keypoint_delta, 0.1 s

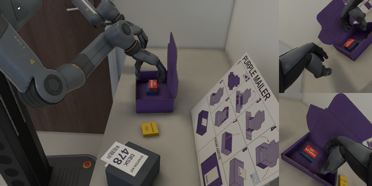R 27 507 804, 0 100 0, 100 0 4, 67, tips 17 5 124, 27 89 125, 6 89 125, -16 89 122. L -25 485 1016, 17 98 -5, -95 17 24, 35, tips 17 -21 124, 26 -73 125, 6 -73 124, -15 -73 121. Base. Camera 1394, -1 59 81, 100 2 0

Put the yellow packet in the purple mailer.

R500500447482499498516501504t500491500i501508500m500509500r499508500 L500500499505499500496501502t500500500i500501500m500500500r500500500 B500500500
